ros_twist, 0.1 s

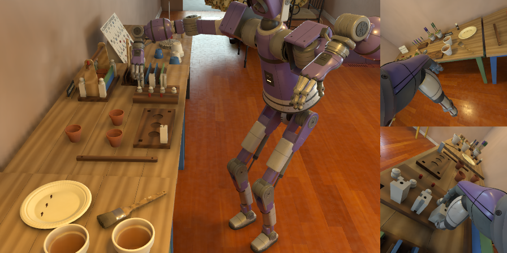R 398 -573 895, -1 0 -100, 57 82 -1, 44, tips 15 17 124, 21 76 125, 4 77 125, -12 77 122. L 343 442 1192, 0 0 -100, -100 0 0, 96, tips 15 12 123, 21 -106 124, 4 -106 125, -13 -107 122. Base. Camera 1138 1028 1663, -47 -71 -53, -84 54 1

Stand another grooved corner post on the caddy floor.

right_twist: {linear: {x: 0.000, y: 0.000, z: 0.000}, angular: {x: 0.00, y: 0.00, z: 0.00}}
right_gripper: {position: 0.029}
right_thumb: {thumb_x: 0.001, thumb_y: 0.025, thumb_z: 0.000}
right_index: {index_x: 0.000, index_y: 0.000, index_z: 0.000}
right_middle: {middle_x: -0.005, middle_y: -0.010, middle_z: -0.005}
right_ring: {ring_x: 0.000, ring_y: 0.000, ring_z: 0.000}
left_twist: {linear: {x: 0.000, y: 0.000, z: 0.000}, angular: {x: 0.00, y: 0.00, z: 0.00}}
left_gripper: {position: 0.096}
left_thumb: {thumb_x: 0.000, thumb_y: 0.000, thumb_z: 0.000}
left_index: {index_x: 0.000, index_y: 0.000, index_z: 0.000}
left_middle: {middle_x: 0.000, middle_y: 0.000, middle_z: 0.000}
left_ring: {ring_x: 0.000, ring_y: 0.000, ring_z: 0.000}
cmd_vel: {linear: {x: 0.000, y: 0.000}, angular: {z: 0.00}}
